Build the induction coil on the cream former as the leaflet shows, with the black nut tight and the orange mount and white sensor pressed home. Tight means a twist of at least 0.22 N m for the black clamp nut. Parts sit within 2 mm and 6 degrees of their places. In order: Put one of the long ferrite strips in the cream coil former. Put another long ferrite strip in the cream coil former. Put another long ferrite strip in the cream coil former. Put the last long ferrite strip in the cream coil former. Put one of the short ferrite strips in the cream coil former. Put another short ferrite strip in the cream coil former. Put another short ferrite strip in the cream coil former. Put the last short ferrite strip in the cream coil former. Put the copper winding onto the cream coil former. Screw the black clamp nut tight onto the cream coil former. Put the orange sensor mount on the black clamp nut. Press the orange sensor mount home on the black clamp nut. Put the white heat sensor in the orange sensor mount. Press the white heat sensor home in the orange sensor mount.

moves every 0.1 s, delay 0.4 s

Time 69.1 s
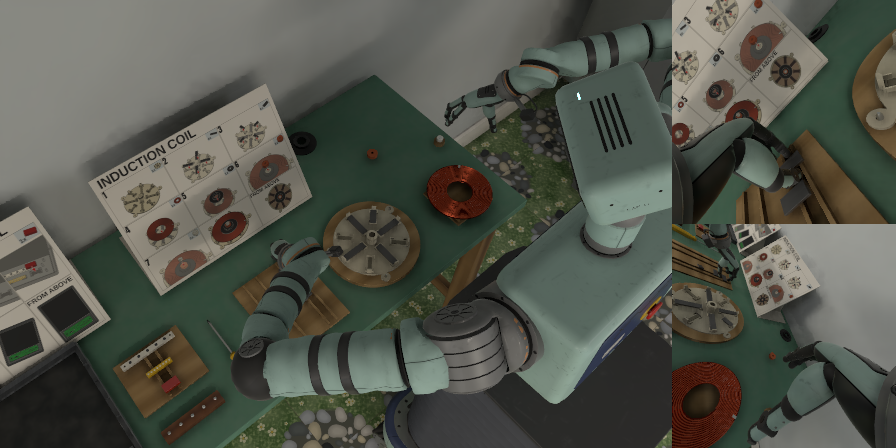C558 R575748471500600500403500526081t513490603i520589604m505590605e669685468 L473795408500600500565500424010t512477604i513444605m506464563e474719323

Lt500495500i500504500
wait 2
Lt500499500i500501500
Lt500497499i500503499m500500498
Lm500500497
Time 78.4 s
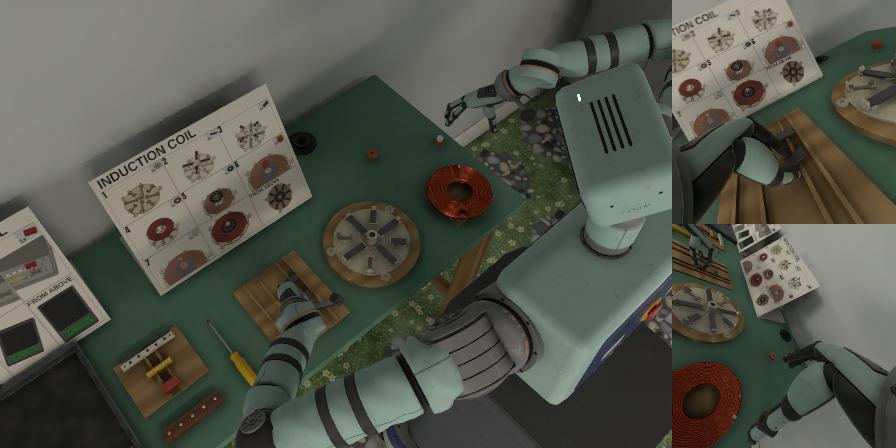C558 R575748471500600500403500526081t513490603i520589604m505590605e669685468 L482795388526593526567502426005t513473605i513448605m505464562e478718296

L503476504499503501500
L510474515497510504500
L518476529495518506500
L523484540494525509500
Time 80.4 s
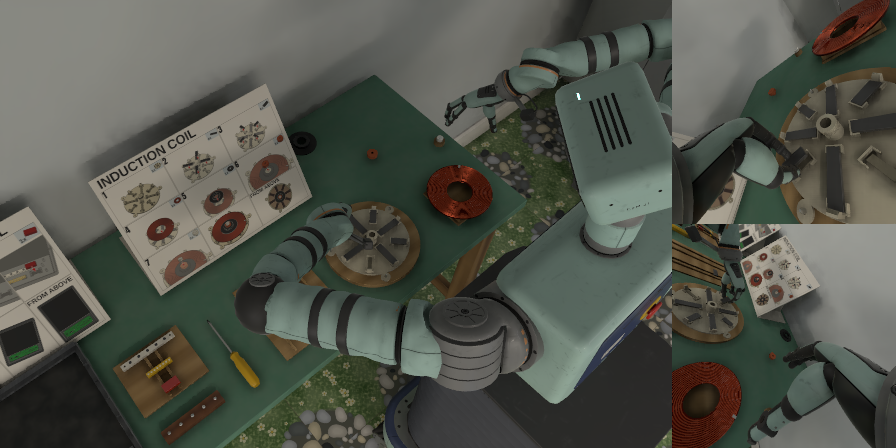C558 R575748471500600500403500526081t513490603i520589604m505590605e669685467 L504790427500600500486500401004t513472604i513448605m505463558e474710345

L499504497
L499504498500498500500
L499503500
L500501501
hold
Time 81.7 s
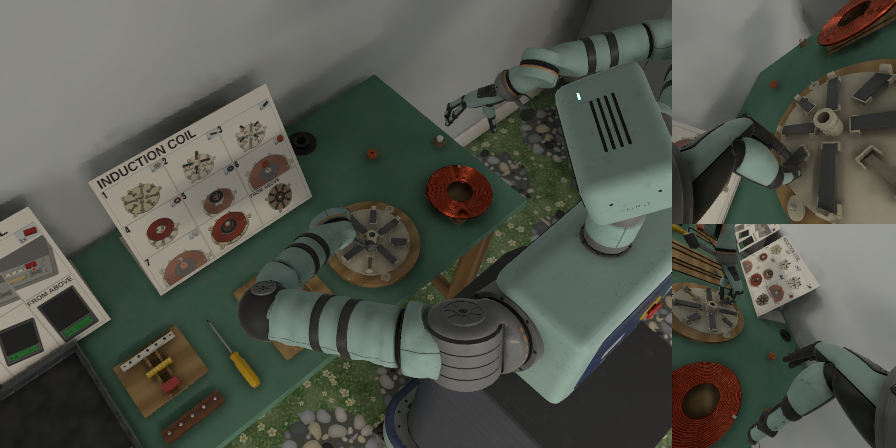C558 R575748471500600500403500526081t513490603i520589604m505590605e669685468 L504793427500600500493500400005t513473604i513449605m505463557e475714344

Lt500502500i500499500
Lt500502500i500498500
Lt500503500i500497500
Lt500504500i500496500
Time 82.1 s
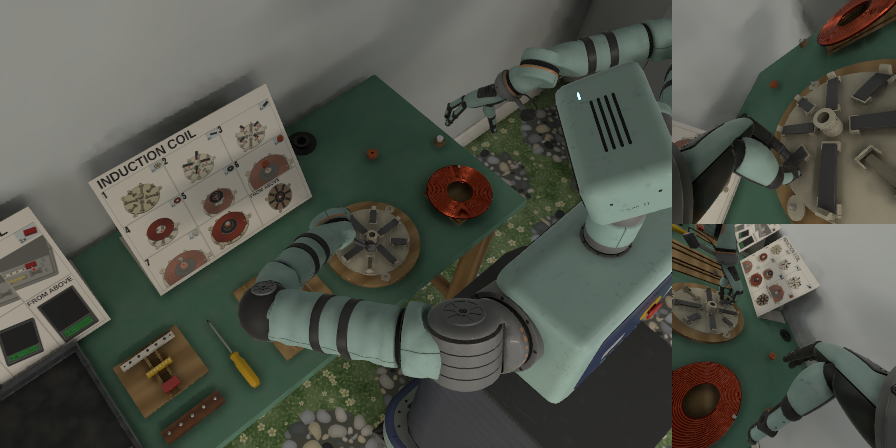C558 R575748471500600500403500526081t513490603i520589604m505590605e669685467 L504793427500600500493500400005t513473604i513448605m505463557e475714344

hold
hold
Lt500502500m500500502
L501497499i500499500m500501503
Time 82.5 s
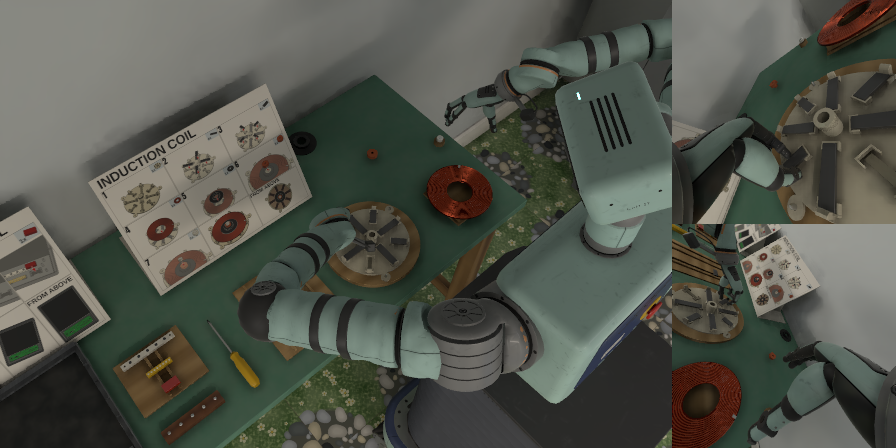C558 R575748471500600500403500526081t513490603i520589604m505590605e669685468 L504793427500600500493500400009t513476604i513446605m505463557e475714344

L501488499
L499479497500499500500m500500503
L489479487500491500500i500499500
L479484477500483500500
L473491468500477500500m500499501
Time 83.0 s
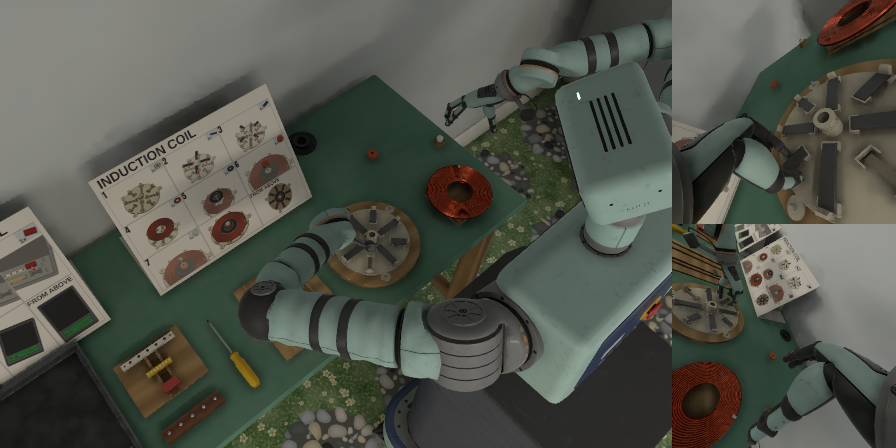C558 R575748471500600500403500526081t513490603i520589604m505590605e669685468 L504792427500600500493500400013t513479604i513443605m505464559e475713344

L469496464500473500500m500499501
L467499463500472500500e497500466
L467501463500472500500m500500501e499498469
L470503466500474500500e500499474
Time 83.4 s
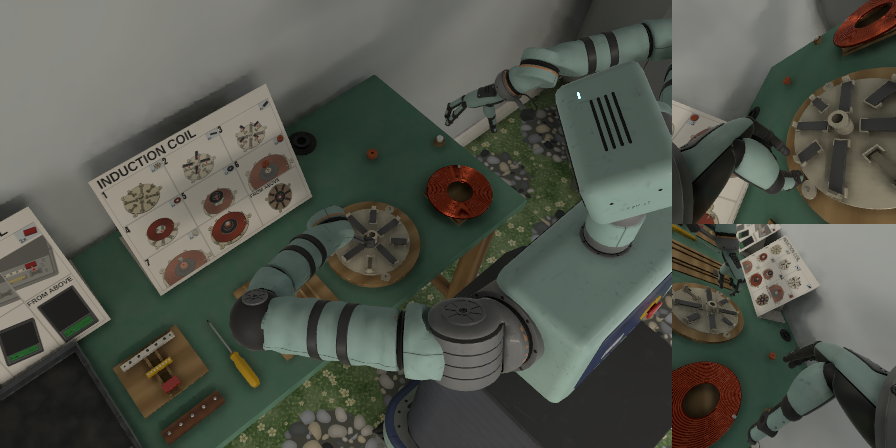C558 R575748471500600500403500526081t513490603i520589604m505590605e669685467 L498785420500600500512500401014t513479604i513441605m505464561e472711333

L475505470500478501500
L483509479499485501500
L491510489499492500500
L497507495
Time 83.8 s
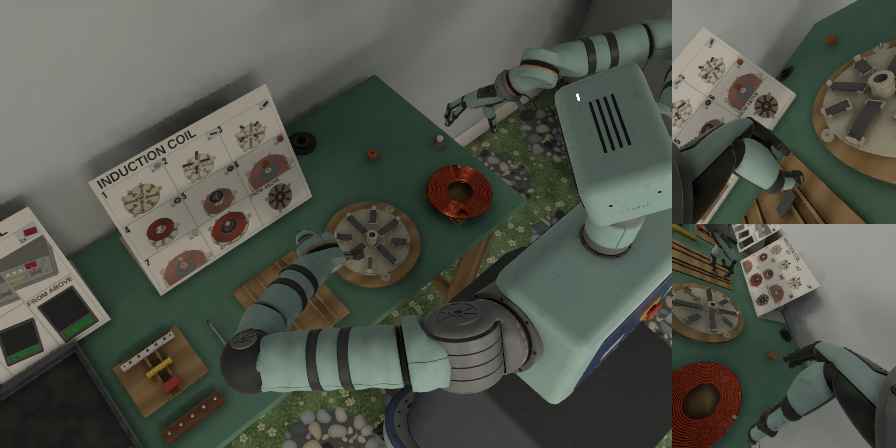C558 R575748471500600500403500526081t513490603i520589604m505590605e669685468 L483785404501600501551500414015t513479604i513441605m505463562e471710318

hold
hold
L501498500
hold
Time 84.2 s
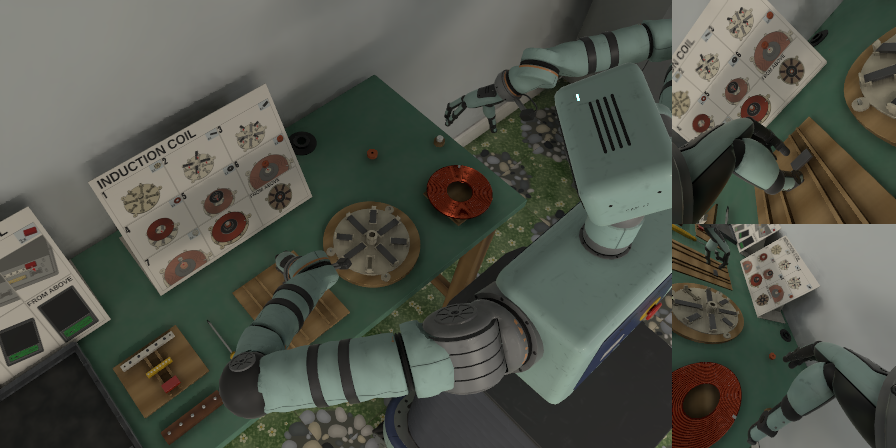C558 R575748471500600500403500526081t513490603i520589604m505590605e669685468 L477789396500600500567500426015t513479604i513441605m505464562e472712314

hold
L499503505t500498500i500502500
L498507510500499500500i500501500
L498509509t500496499i500503499m500500498
L500509504t499500500i499500500m500499500
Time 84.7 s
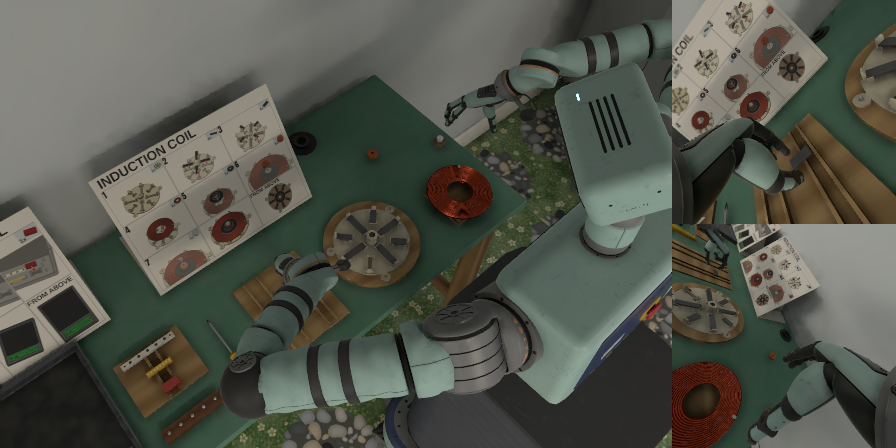C558 R575748471500600500403500526081t513490603i520589604m505590605e669685468 L477789396500600500567500426015t513479604i513441605m505464562e472712315

L501505500t500497500i500503500m500500499
Lt500498500i500502500m500500498
hold
Lt500497499i500503499m500500497
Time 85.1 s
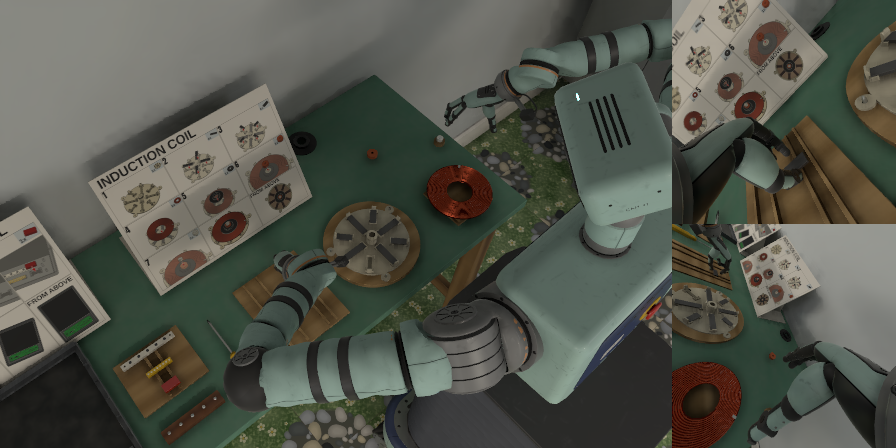C558 R575748471500600500403500526081t513490603i520589604m505590605e669685468 L476793400500600500568499426011t513477604i513443605m505463562e472715318

L500499500t500499501i500500501m500500502
Lt500497501i500502501m500500503
hold
Lt500499500
Lt500496499i500504499m500500499
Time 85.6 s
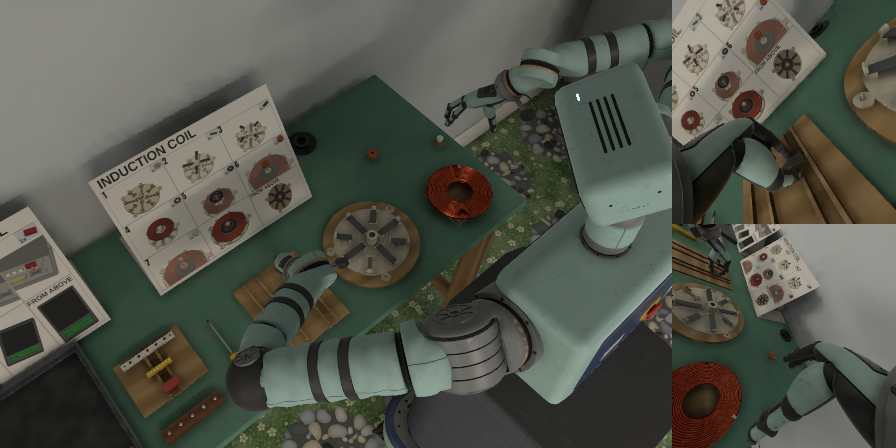C558 R575748471500600500403500526081t513490603i520589604m505590605e669685468 L476794400500600500568500426007t513474604i513446604m505463559e472716318

L503500501500501501500m500500498
L505500503500503501500
L506499503500503500500m500500498
L505499503500503500500
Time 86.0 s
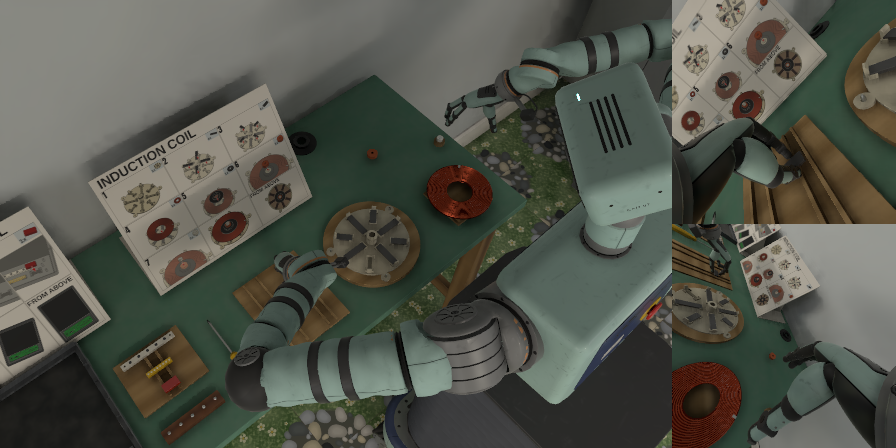C558 R575748471500600500403500526081t513490603i520589604m505590605e669685468 L476794400500600500568500426005t513473605i513447606m505463562e472716318

L503499502
hold
hold
Li500501500
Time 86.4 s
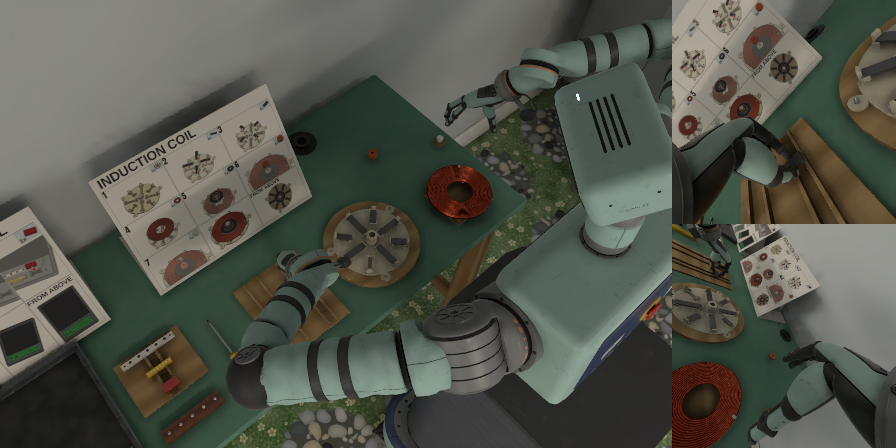C558 R575748471500600500403500526081t513490603i520589604m505590605e669685468 L477794401499600500565500424003t513471604i513448605m505463560e473717319

Lt500499500
Lt500501500i500499500
Lt500502500i500499500
Lt500502500i500498500
Lt500503500i500497500
hold
Lt500503500m500500501
Lm500500502
hold
Lm500500502
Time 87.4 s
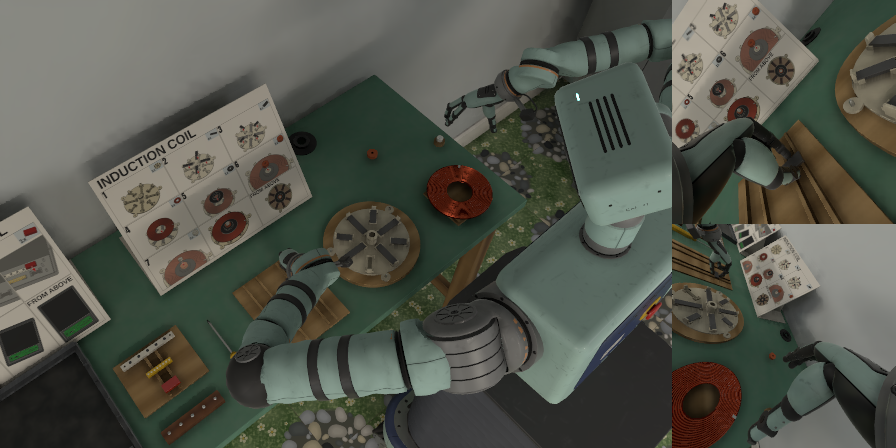C558 R575748471500600500403500526081t513490603i520589604m505590605e669685468 L478794402499600500564500423007t512474605i513446605m505463559e473717320

L501500499
L501501499
hold
hold
hold
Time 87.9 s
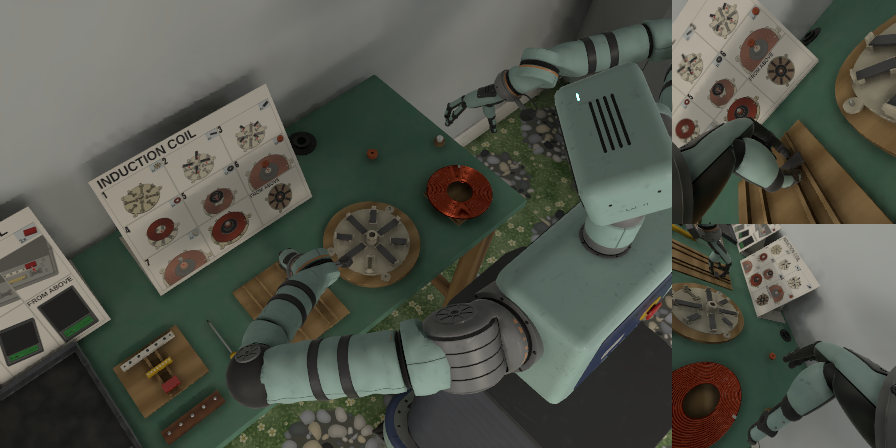C558 R575748471500600500403500526081t513490603i520589604m505590605e669685468 L478794402499600500564500423010t512476604i513444605m505463562e473717320

Lt501496500i500505500
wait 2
Lt500495499i500504499
Lm500500498
Lt500495499i500504499m500500497
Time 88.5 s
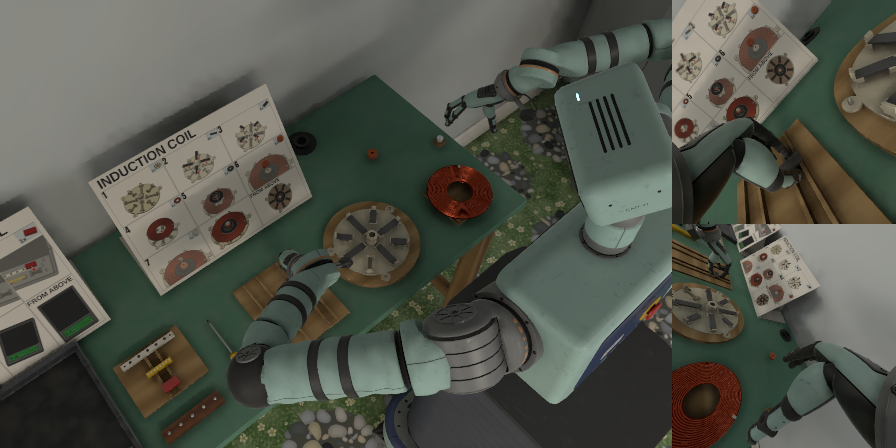C558 R575748471500600500403500526081t513490603i520589604m505590605e669685468 L478794402499600500564500423008t512475605i513446605m505463562e473717320

Li501504499
Lm500500497
Le502505498
Le507517490
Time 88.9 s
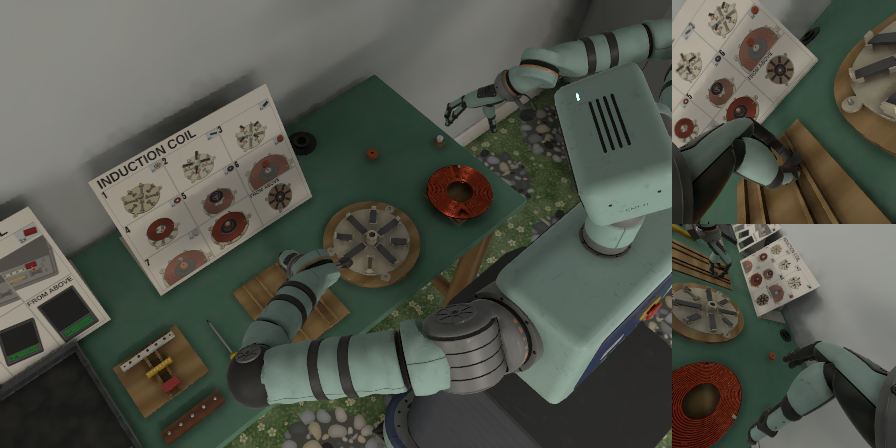C558 R575748471500600500403500526081t513490603i520589604m505590605e669685468 L478794402499600500564500423005t513473604i513448605m505463561e473717320

Le512528485
L500499499e515532484
L500499499501500500500e518534486
Le521535487
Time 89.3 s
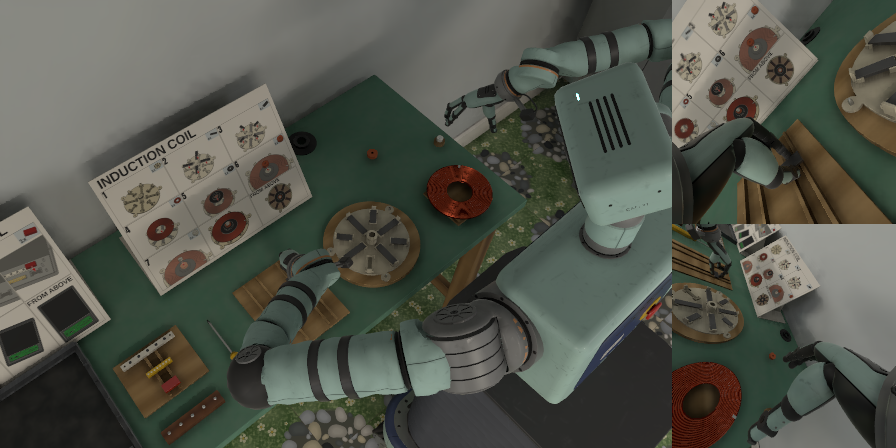C558 R575748471500600500403500526081t513490603i520589604m505590605e669685468 L478794402499600500564500423004t513472605i513448605m506463558e474720318

Le524536490
L500498499e526535493
L501490499500499501500e517522497
L503480499500498501500
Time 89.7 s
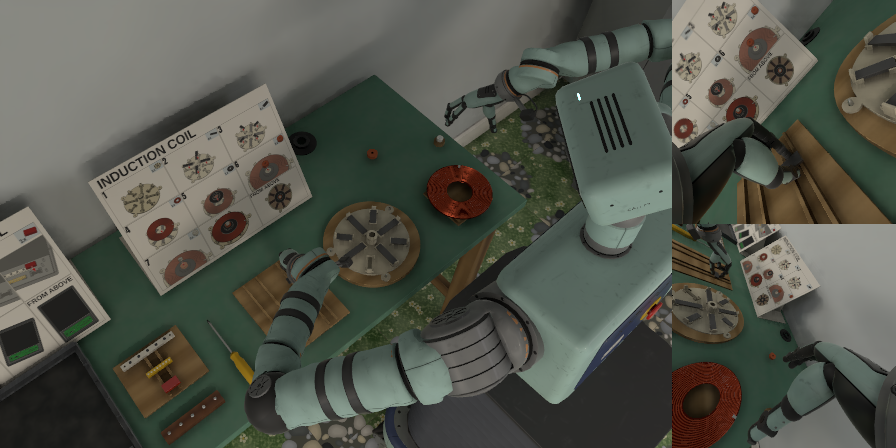C558 R575748471500600500403500526081t513490603i520589604m505590605e669685468 L478794402500600500564500423004t513472605i513448605m506463558e482735311

L515477502500492500500
L529479506500484500500
L541485508500478500500
L549492510500474500500
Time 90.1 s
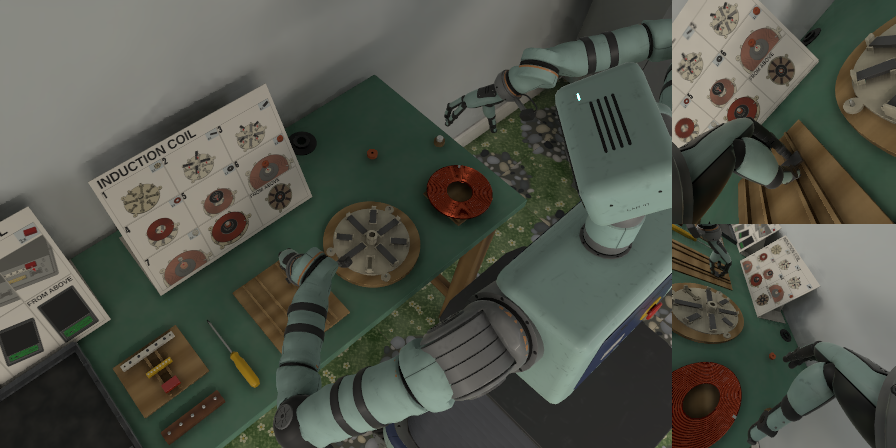C558 R575748471500600500403500526081t513490603i520589604m505590605e669685468 L478792401500600500565500424004t513472605i513448605m506463558e488744309

L551496510499473501500
L551498510499473501500
L548502509500474500500
L543506508500477501500
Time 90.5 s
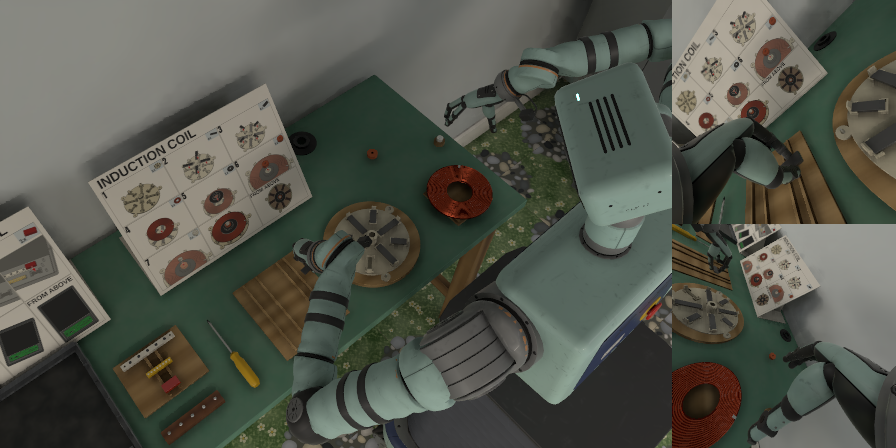C558 R575748471500600500403500526081t513490603i520589604m505590605e669685468 L492784404500600500582500443004t512472605i513448605m506463558e500757320

L530510506499484501500
L517512503500492501500
L507509500500497500500
L502503499500499500500
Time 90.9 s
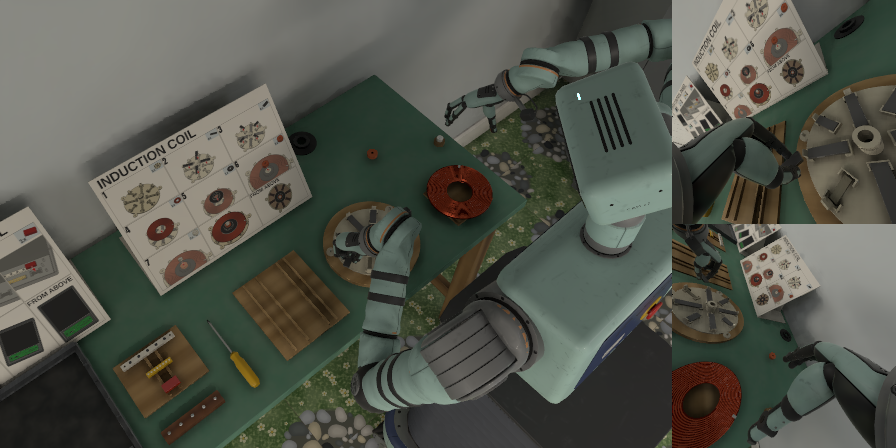C558 R575748471500600500403500526081t513490603i520589604m505590605e669685468 L511785408501600500597499475004t512472605i513448605m506463558e524768333

Lt502496499i500504499e496499501
hold
L500498499
hold
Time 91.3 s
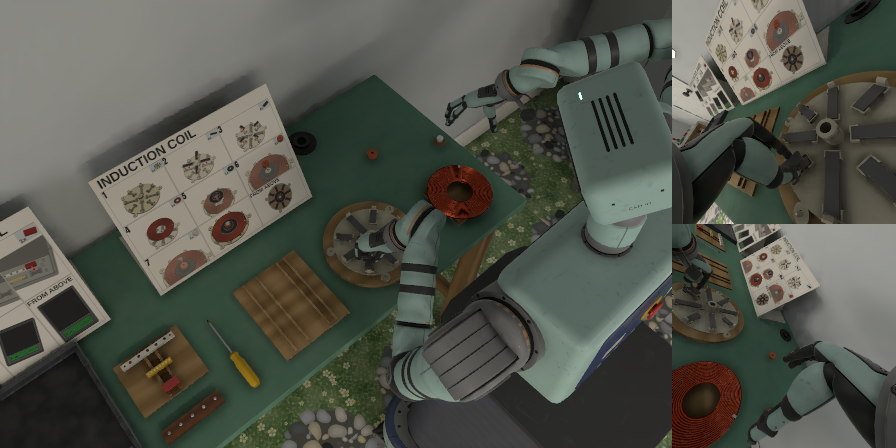C558 R575748471500600500403500526081t513490603i520589604m505590605e668685468 L519790410500600499600500491004t512472605i513448605m506463558e536769337

hold
hold
hold
Lt499496499
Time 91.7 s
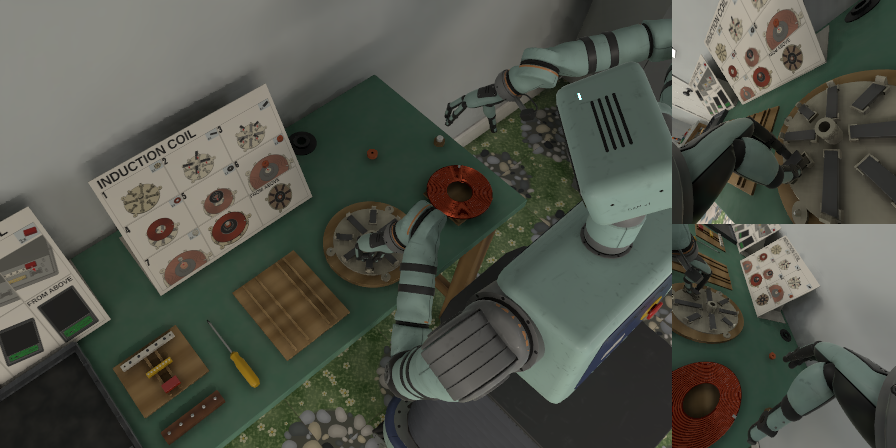C558 R575748471500600500403500526081t513490603i520589604m505590605e669685468 L519789410499600499600501491004t514472605i513448605m506463558e535769337

hold
hold
L500502499501502499500
L501505499501504499500
L501505499
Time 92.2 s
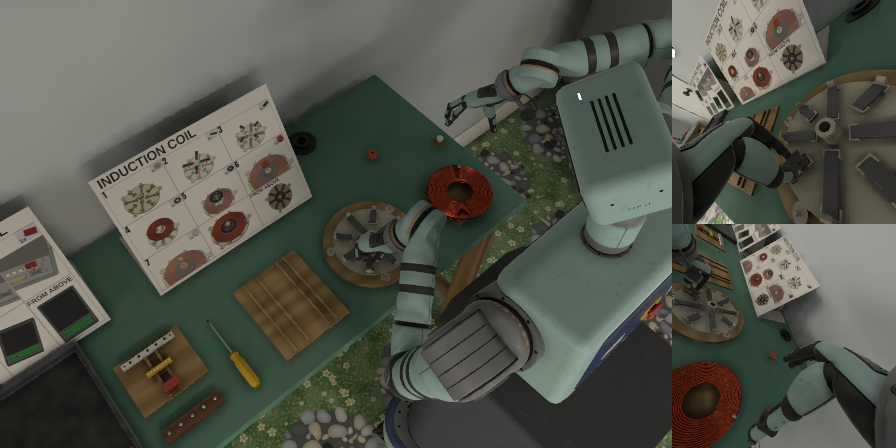C558 R575748471500600500403500526081t513490603i520589604m505590605e669685468 L519789410499600499600501491004t513472605i513448605m506463558e535769337

L501504498
L499502498
L498501499
L499501499
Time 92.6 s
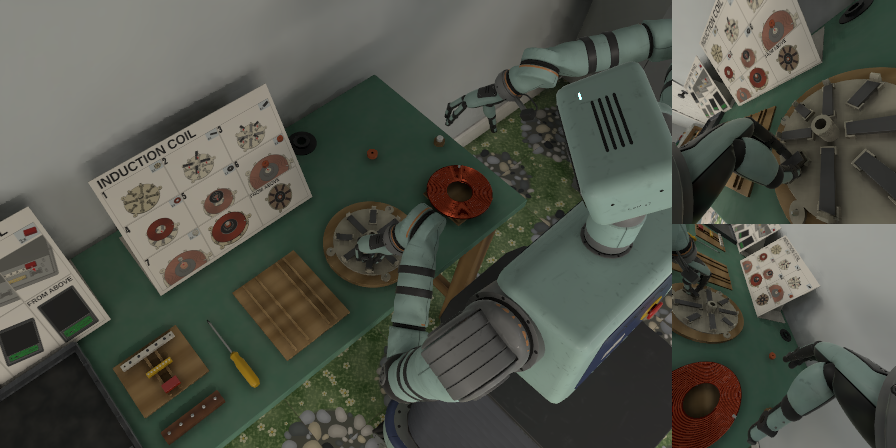C558 R575748471500600500403500526081t513490603i520589604m505590605e669685468 L520791410500600500599500488004t513472605i513448605m506463558e533769336

L500501499
hold
hold
hold
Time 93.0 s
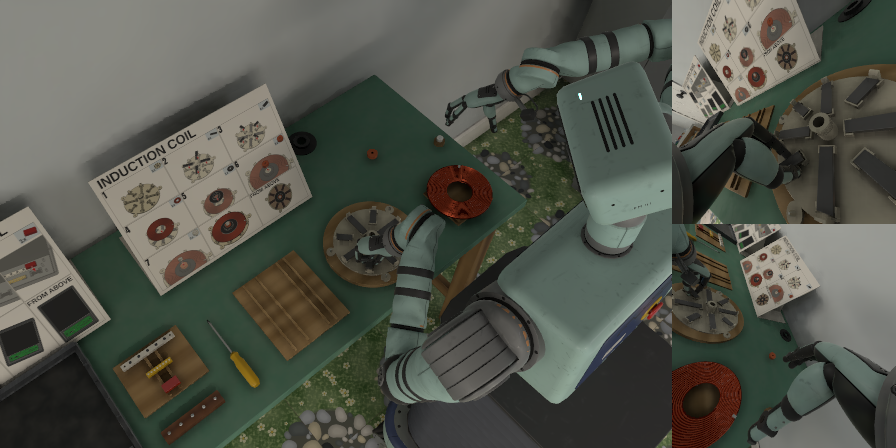C558 R575748471500600500403500526081t513490603i520589604m505590605e668685468 L520792410500600500599500488004t513473605i513449605m506463558e532769336

Rt500505501i500492501m500494500 Lt500498499i500502499
Rt500511501i500487501m500489500 Lt500501500i500501500
Rt500509501m500488500 Li500499500
Rt500506500i500496500m500495500 Lt500502500i500498500
Rt500505500i500498500m500495500 L501499499t500502500i500497500
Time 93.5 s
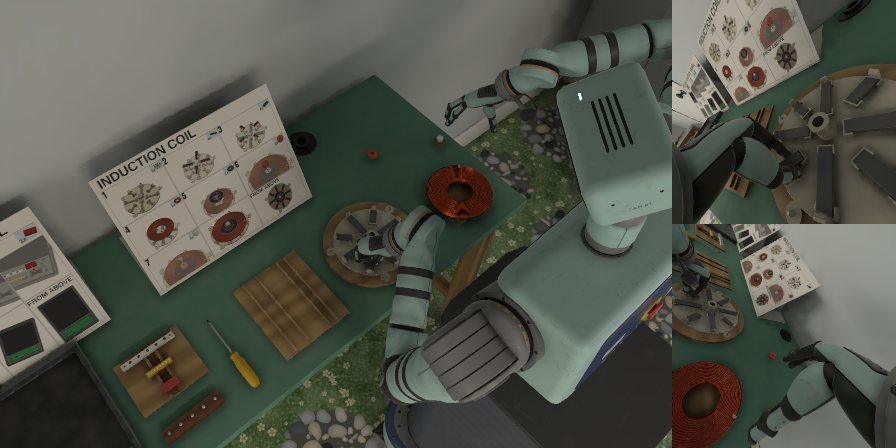C558 R575748471500600500403500526081t513490603i520589604m505590605e668685468 L520793410500600500599500488004t513473605i513449605m506463558e532769336

Rt500505500i500497500m500498500 Lt500503500i500496500
Rt500517500i500490500m500491499 L500499499t500505500i500493500m500500502
Rt500504500i500499500m500498500 Li500493500
Rt500498500i500502500 Li499493500
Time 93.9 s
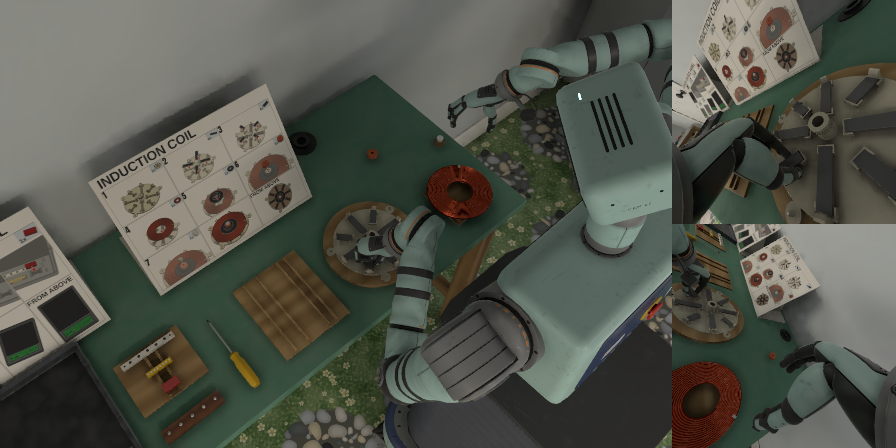C558 R575748471500600500403500526066t513499605i520577605m505578605e668685468 L520793410500600500599500488006t513474605i513448605m506463558e532769336

Rm500503501 Lm500500502
Rm500502500 Lm500500503
hold
R498504496500498500500 L500492499
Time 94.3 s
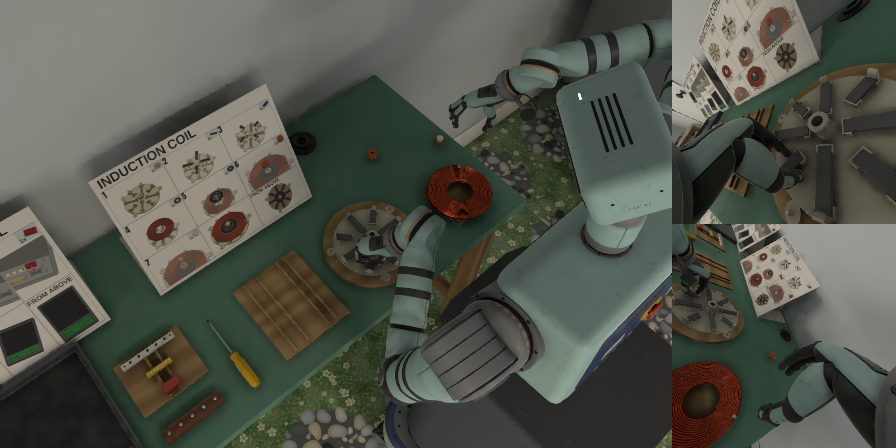C558 R575748471500600500403500526050t513510605i520572606m505573605e669685468 L520793410500600500599500488014t513479605i513442605m506463559e532769336

R496513492500494500500 L500480499i500501501
R493524488500488500500 L496472497500507500500i500503500
R490535483500483500500 L489470494500519500500e474496492
R487542480500481500500e476517510 L482474491500528500500e450490482
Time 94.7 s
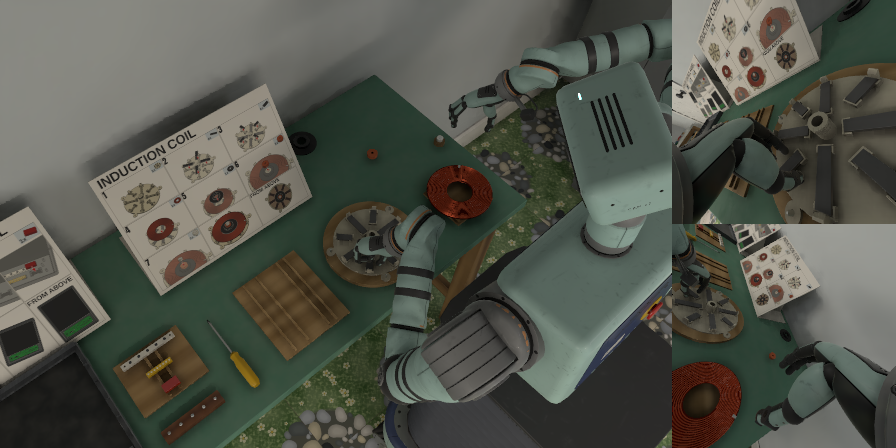C558 R575749471500600500403500525059t513503605i520575605m505575605e668686468 L520792410500600500599500488016t513480605i512438605m506463562e533769336

R485545478500480500500e463501513 L479482489500532500500e435482475
R487544478500480500500e453492513 L478488489500533500500
R489540480501481500500e450489511 L478491489500534499500
R492533484501484500500e452492507 L479491489500535499500
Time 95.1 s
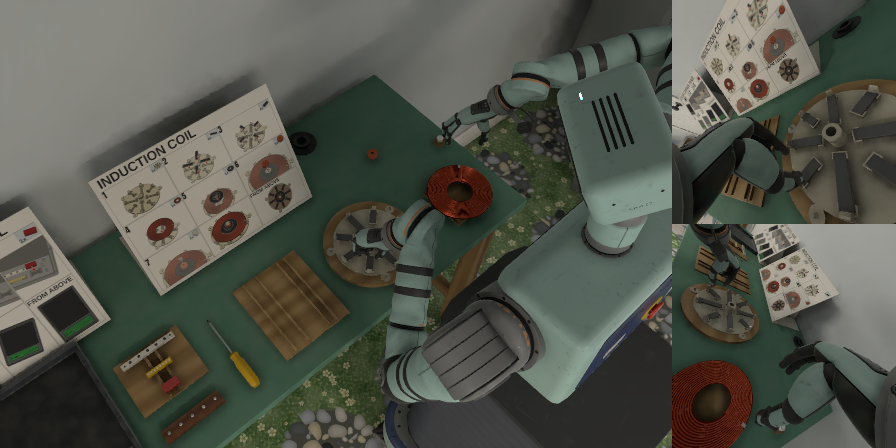C558 R571762466500600499400500505060t513503605i520575605m505576605e661693471 L517781409500600500595500469016t513480605i512441605m506463562e524767333

R496524489500489500500e463497503 L479491489500535499500
R498512494500493500500 L479491489501534499500
R500504497 L480491489501534499500
L479491490500535499500
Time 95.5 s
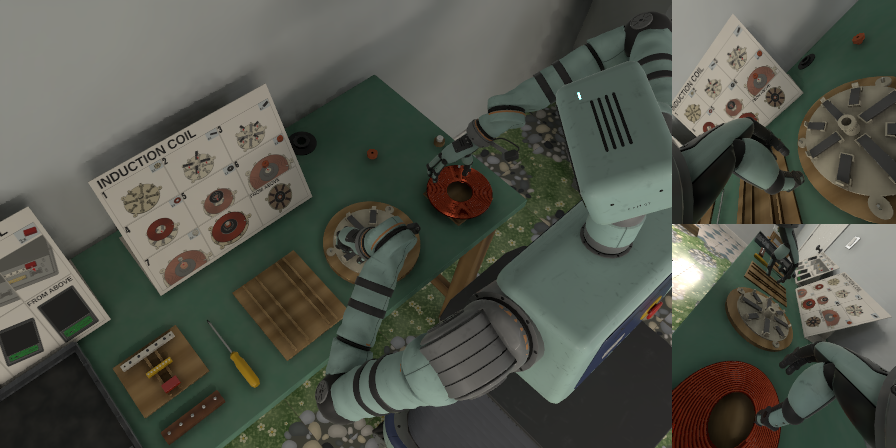C558 R565782457500600500403500475060t513503605i520575605m505576605e640690476 L507777404500600499568500426015t513480605i512441605m506463562e495752318

L478491490501535499500
L480492491501531499500e488472488
L483492493501525499500e492482495
L488494495501517499500
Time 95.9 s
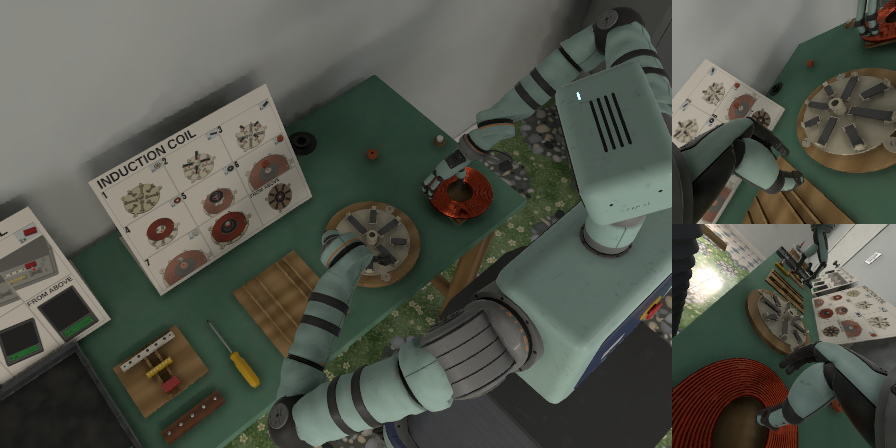C558 R564787455500600500406500467060t513503605i520575605m505576605e634689476 L498773400500600499521499402015t513480605i512441605m506463562e483734305

L495497498501508500500
hold
hold
hold
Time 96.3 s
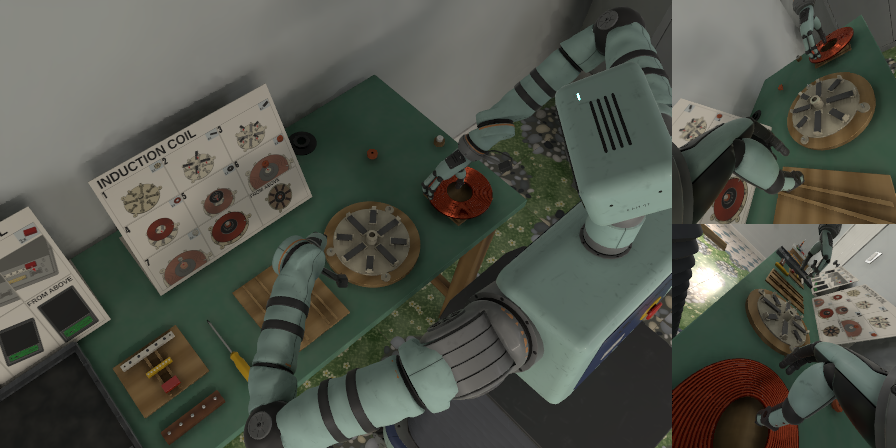C558 R564787455500600500406500467060t513503605i520575605m505576605e634689476 L490771396500600500478500402015t513480605i512441605m506463562e479725301

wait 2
R501499498
hold
R501499498 L502499499499500500500
hold
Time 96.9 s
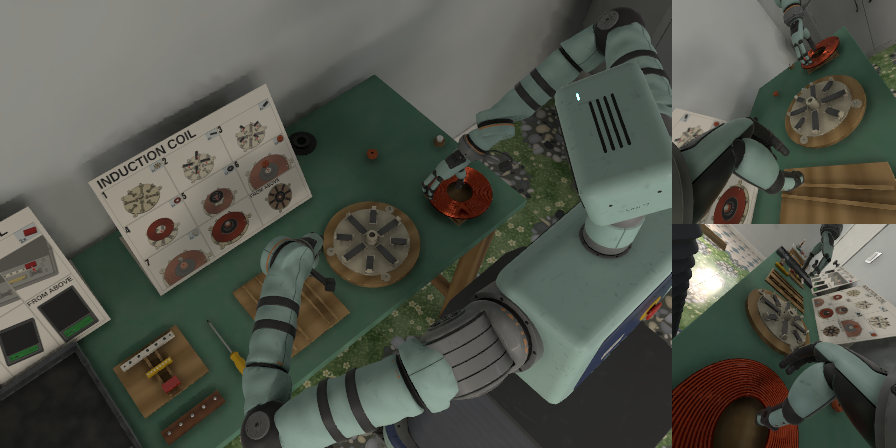C558 R564787455500600500406500467060t513503605i520575605m505576605e634689476 L490771396500600500474500403015t513480605i512441605m506463562e479725301

hold
R500499499
R500500499
R497505497
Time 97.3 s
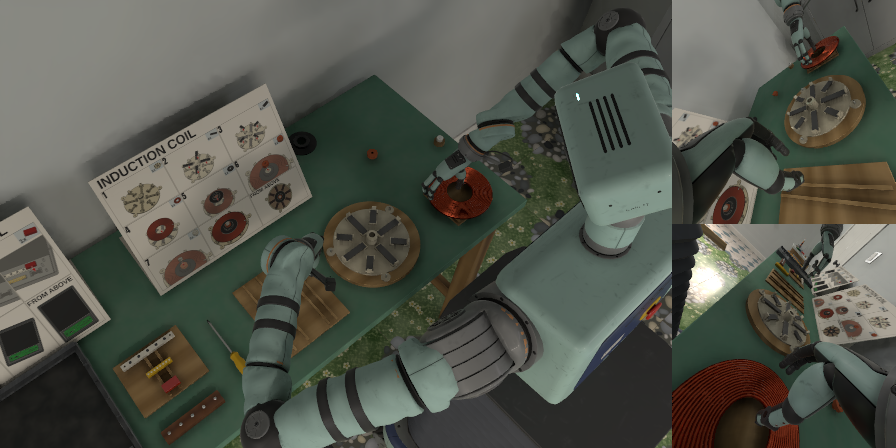C558 R564787455500600500406500467060t513503605i520575605m505576605e634690476 L490771396500600499474499403015t513480605i512441605m506463562e479725302

R493509496e492512500
R494511498e492512500
R498510498500501501500e495509500
R500505499e497506500
hold
